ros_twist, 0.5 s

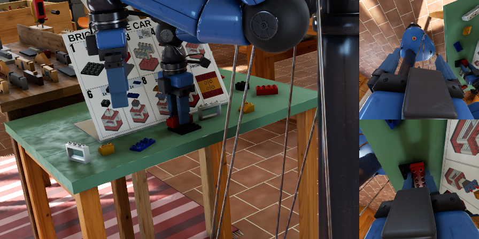R 363 -103 29, 0 0 -100, 95 -33 0, 31. L 244 230 208, 0 0 -100, 64 -77 0, 94. Base. Camera -377 880 460, 57 -75 -34, -82 -57 -10

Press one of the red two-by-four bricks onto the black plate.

right_twist: {linear: {x: 0.000, y: -0.001, z: -0.017}, angular: {x: 0.00, y: 0.00, z: 0.00}}
right_gripper: {position: 0.000}
left_twist: {linear: {x: 0.000, y: 0.000, z: 0.000}, angular: {x: 0.00, y: 0.00, z: 0.00}}
left_gripper: {position: 0.094}
cmd_vel: {linear: {x: 0.000, y: 0.000}, angular: {z: 0.000}}
